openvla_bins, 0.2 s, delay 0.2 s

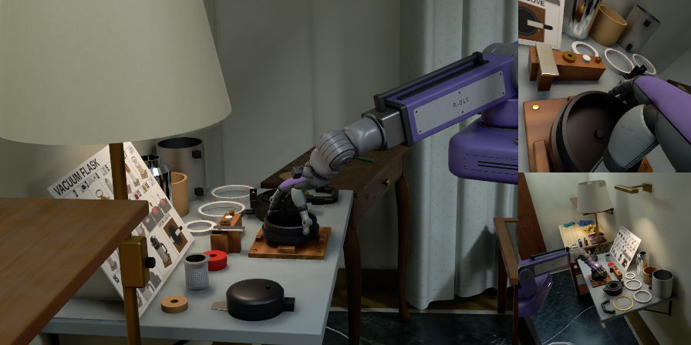R 68 114 1858, -11 96 24, -56 -26 79, 93, tips 15 -20 118, 21 111 114, 4 112 119, -12 109 117, -29 103 97. Base. Camera 694, -4 -96 -28

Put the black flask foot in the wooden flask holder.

128 133 129 128 128 128 255 128 128 128 128 128 128 128 128 128 128 128 128 128 128 128 128 128 128
